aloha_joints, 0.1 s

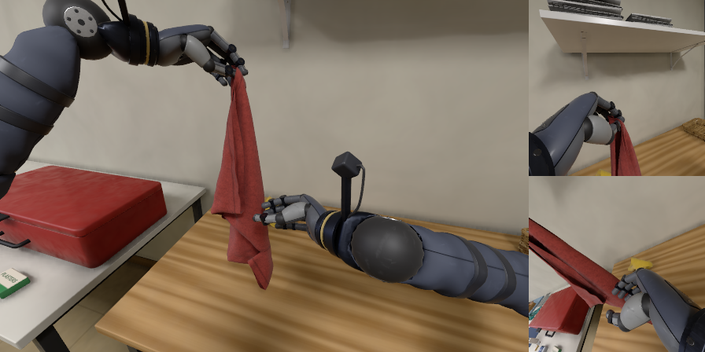R joints 79 45 -62 136 38 -72 147, 495 -23 301, 36 88 -30, 90 -41 -13, 30, tips 15 24 124, 21 69 125, 4 70 125, -13 70 122, -28 72 109. L joints 104 30 -52 78 98 -55 30, 584 24 546, 12 -77 -63, -74 35 -57, 0, tips 15 -51 119, 24 -58 125, 4 -58 125, -13 -52 122, -28 -54 110. Torso joints 591. Base. Head -3 24. Camera 143 -5 537, 91 -5 -41, -5 -100 0
[1.820, 0.531, -0.908, 1.359, 1.713, -0.967, 0.524, 0.00, 0.015, -0.051, 0.119, 0.024, -0.058, 0.125, 0.004, -0.058, 0.125, -0.013, -0.052, 0.122, -0.028, -0.054, 0.110, 1.382, 0.792, -1.088, 2.381, 0.657, -1.251, 2.561, 0.32, 0.015, 0.024, 0.124, 0.021, 0.069, 0.125, 0.004, 0.070, 0.125, -0.013, 0.070, 0.122, -0.028, 0.072, 0.109, 0.591, 0.000, 0.000, 0.000, -0.052, 0.420]

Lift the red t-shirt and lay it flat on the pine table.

[1.820, 0.531, -0.908, 1.359, 1.713, -0.967, 0.525, 0.00, 0.020, -0.076, 0.104, 0.020, -0.037, 0.115, 0.005, -0.046, 0.119, -0.013, -0.052, 0.122, -0.028, -0.054, 0.110, 1.382, 0.792, -1.088, 2.381, 0.657, -1.251, 2.561, 0.32, 0.015, 0.024, 0.124, 0.021, 0.069, 0.125, 0.004, 0.071, 0.125, -0.013, 0.070, 0.122, -0.027, 0.072, 0.109, 0.591, 0.000, 0.000, 0.001, -0.052, 0.422]
